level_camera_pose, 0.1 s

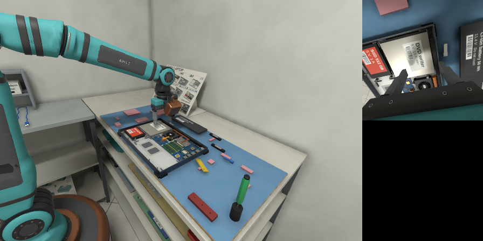R -73 363 747, 0 100 -1, 76 1 65, 80. Camera 431, 2 43 90, 100 -5 0
R482591437500600499576501565080

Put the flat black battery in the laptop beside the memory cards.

R497591444500600500576500565080
